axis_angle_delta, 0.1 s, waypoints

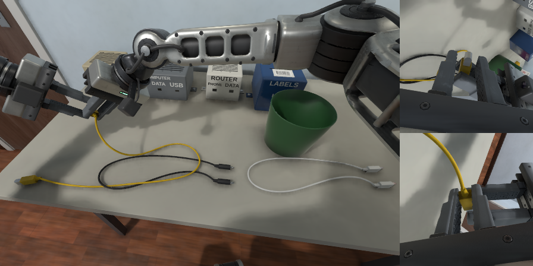R 461 171 916, 5 77 -64, -35 61 71, 15. L 479 189 919, 12 -72 -69, 35 -62 71, 25. Base. Head -9 47. Camera 118 -12 1187, 67 -11 -74, -16 -99 0

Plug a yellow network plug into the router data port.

right position: -0.1 -0.4 -0.2; rotation: -0.19 -0.95 -0.23 0.1; gripper: 0.0
left position: -0.1 0.4 0.4; rotation: 0.14 0.62 0.77 0.4
base: -0.1 0.0 0.0
head: 0.0 -0.1
